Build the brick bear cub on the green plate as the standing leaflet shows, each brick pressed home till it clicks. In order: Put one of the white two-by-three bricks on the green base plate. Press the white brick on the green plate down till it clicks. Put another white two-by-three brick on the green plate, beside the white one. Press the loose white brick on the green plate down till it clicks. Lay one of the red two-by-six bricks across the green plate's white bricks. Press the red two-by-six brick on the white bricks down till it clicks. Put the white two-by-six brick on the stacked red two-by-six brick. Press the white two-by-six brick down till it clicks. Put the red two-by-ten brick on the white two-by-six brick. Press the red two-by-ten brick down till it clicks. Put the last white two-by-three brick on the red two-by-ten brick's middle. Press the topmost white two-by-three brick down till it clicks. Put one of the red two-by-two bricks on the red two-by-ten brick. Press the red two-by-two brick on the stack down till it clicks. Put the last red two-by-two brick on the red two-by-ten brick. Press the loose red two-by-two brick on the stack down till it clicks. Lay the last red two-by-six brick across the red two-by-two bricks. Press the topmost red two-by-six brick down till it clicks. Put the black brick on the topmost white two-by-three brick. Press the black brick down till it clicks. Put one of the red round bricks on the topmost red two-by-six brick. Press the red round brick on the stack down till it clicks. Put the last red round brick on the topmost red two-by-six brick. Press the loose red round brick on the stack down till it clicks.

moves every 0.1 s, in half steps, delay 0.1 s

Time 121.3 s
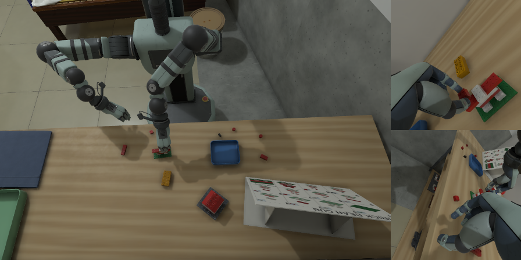C565 R407743384505600499594495466021t513516604i513563606m505537562r491534555e334694440 L457741346501600495487505599005t513473604i513448605m506463556r492465550e494658416

hold
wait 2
L505500503
L507500503
hold
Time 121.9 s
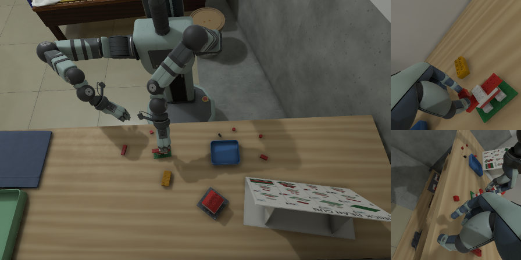C565 R407744384505600499594495466021t513516604i513563606m505537562r491534555e334694440 L458741346501600495487505599005t513473604i513448605m506463556r492465550e494658416

hold
hold
L500504504
L498508504500498500500
L497512505
